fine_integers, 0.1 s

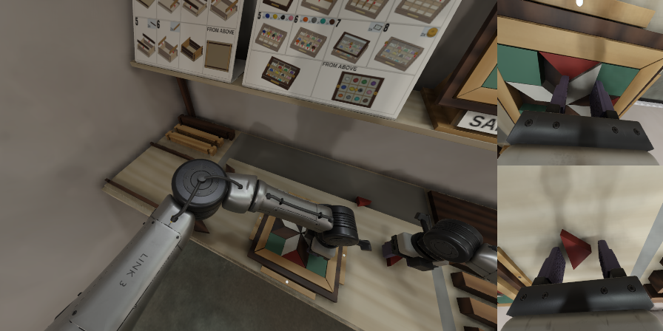R 385 -449 39, 0 0 -100, -28 -96 0, 56. L 390 -192 53, 0 0 -100, -94 34 0, 37. Base. Head 5 51. Camera 236 7 618, 63 6 -78, 9 -100 0
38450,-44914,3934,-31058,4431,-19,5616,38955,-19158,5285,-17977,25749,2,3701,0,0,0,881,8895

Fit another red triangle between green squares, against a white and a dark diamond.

38458,-44897,3930,-31060,4431,-30,2816,38953,-19164,5303,-17979,25748,4,4701,-4,-5,-2,875,8896
